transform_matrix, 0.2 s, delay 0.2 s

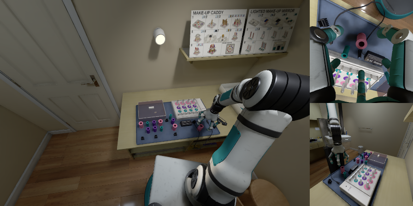R 495 -134 150, 0 0 -100, 22 97 0, 108, tips 0 -66 147, 58 -19 147, 35 48 147, -35 48 147, -58 -19 147. Base. Camera 19 198 868, 64 10 -76, 16 -99 0
matrix: -0.975 0.223 -0.002 0.495 0.223 0.975 -0.002 -0.134 0.001 -0.002 -1.000 0.150; gripper: 0.108; thumb: 0.000 -0.066 0.147; index: 0.058 -0.019 0.147; middle: 0.035 0.048 0.147; ring: -0.035 0.048 0.147; little: -0.058 -0.019 0.147
base: 0.000 0.000 0.000

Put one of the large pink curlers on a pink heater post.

matrix: -0.934 0.357 -0.005 0.495 0.357 0.934 -0.002 -0.134 0.004 -0.003 -1.000 0.137; gripper: 0.077; thumb: 0.000 -0.053 0.147; index: 0.041 -0.014 0.147; middle: 0.024 0.033 0.147; ring: -0.024 0.033 0.147; little: -0.041 -0.013 0.147
